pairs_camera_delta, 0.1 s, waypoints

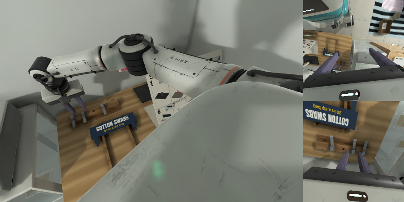R -347 39 609, -9 52 85, -87 37 -32, 36. L -307 88 72, 0 65 76, -70 55 -46, 128. Base. Head -46 50. Camera 574, 0 -65 -76

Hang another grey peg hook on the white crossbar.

R: position x=-3 y=+19 z=+33 rotation rx=+0.2 ry=+0.0 rz=-0.1 | L: position x=+0 y=+0 z=+0 | base forward=+0 left=+0 turn_left=+0.0 | head pan=+0.3 tilt=-0.1
